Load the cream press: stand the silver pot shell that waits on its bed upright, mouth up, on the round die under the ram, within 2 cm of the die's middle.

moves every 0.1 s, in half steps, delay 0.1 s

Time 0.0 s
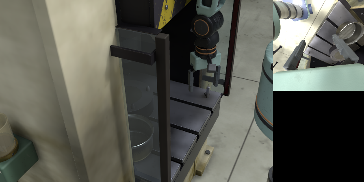C536 R546670478500600500403500474080e565517471

hold
R500502500
R500510500e500510500
R500522500e500522500
R500534500e502536499
R502544500e500546500
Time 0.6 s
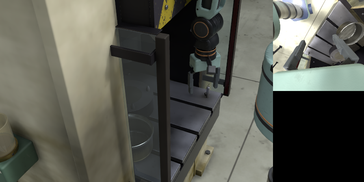C536 R546672478500600500403500474080e564519471

R502556500e495554505
R500564498e490560508
R500560500e493560504
R500554500e498554501
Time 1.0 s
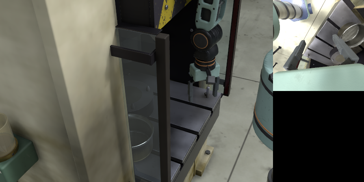C536 R546682478500600500403500474080e563528472

R500550498e500550500
R500550498e500552502
R500550500e500550500
R500548500e502548499
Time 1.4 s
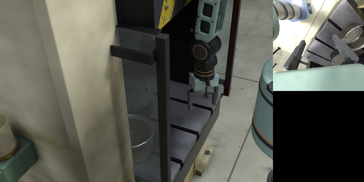C536 R546691478500600500403500474080e563537472

R502548500e502550499
R502552500e500552500
R500550500e500552500
R500552500e500552502
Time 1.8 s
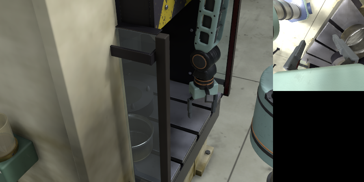C536 R547700478500600500403500474080e563546472

R500550498e500552500
R500552498e500552500
R500550500e502550499
R500552498e500552500
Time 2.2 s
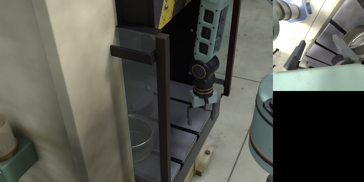C536 R546709478500600500403500474080e563555472

R500550500e500552500
R500550500e500550500
R500548500e502548499
R500544498e505546495
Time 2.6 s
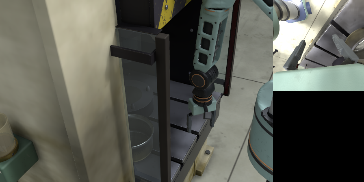C536 R546718478500600500403500474080e563564472

R500538500e510542492
R500528500e510530492
hold
hold
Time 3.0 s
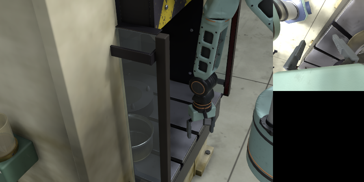C536 R546725478500600500403500474080e564571471

hold
hold
hold
Re507502496
hold
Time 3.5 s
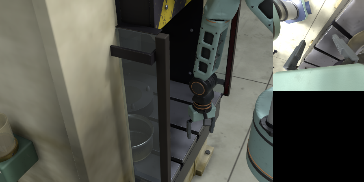C536 R546725478500600500403500474080e565572471

hold
hold
hold
hold
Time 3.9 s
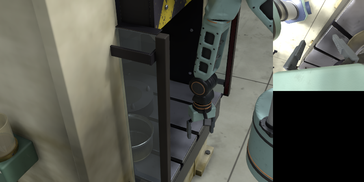C536 R546725478500600500403500474080e566572470

hold
Re504500511
hold
Re505500522
hold
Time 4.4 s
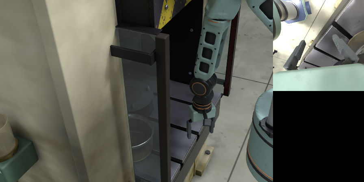C536 R546725478500600500403500474080e566572471

Re501500521
R502500500500500500460
R500498500500504500460e503498521
R498494501498506500460e506496520
